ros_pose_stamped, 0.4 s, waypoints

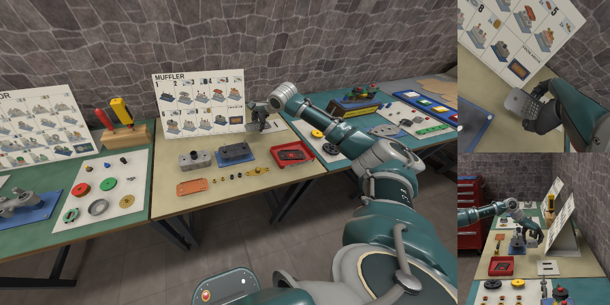R 638 -315 94, 1 0 -100, 100 -2 1, 51, tips 15 14 125, 24 79 125, 7 79 125, -10 42 57, -22 41 52. Base. Head -16 49. Camera 129 -27 547, 63 -18 -75, -28 -96 0
pose: {position: {x: 0.6382, y: -0.3150, z: 0.0939}, orientation: {x: 0.713, y: 0.701, z: 0.001, w: 0.004}}
gripper: {position: 0.0505}
thumb: {thumb_x: 0.0155, thumb_y: 0.0137, thumb_z: 0.1246}
index: {index_x: 0.0236, index_y: 0.0790, index_z: 0.1253}
middle: {middle_x: 0.0067, middle_y: 0.0793, middle_z: 0.1254}
ring: {ring_x: -0.0103, ring_y: 0.0416, ring_z: 0.0567}
little: {little_x: -0.0216, little_y: 0.0406, little_z: 0.0516}
base: {forward: 0.0000, left: 0.0000, turn_left: 0.000}
head: {pan: -0.280, tilt: 0.849}

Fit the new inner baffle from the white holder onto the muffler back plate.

pose: {position: {x: 0.5938, y: -0.2365, z: 0.1214}, orientation: {x: 0.712, y: 0.702, z: 0.000, w: 0.001}}
gripper: {position: 0.0360}
thumb: {thumb_x: 0.0171, thumb_y: 0.0360, thumb_z: 0.1207}
index: {index_x: 0.0225, index_y: 0.0679, index_z: 0.1243}
middle: {middle_x: 0.0064, middle_y: 0.0681, middle_z: 0.1230}
ring: {ring_x: -0.0106, ring_y: 0.0418, ring_z: 0.0564}
little: {little_x: -0.0212, little_y: 0.0407, little_z: 0.0515}
head: {pan: -0.279, tilt: 0.848}
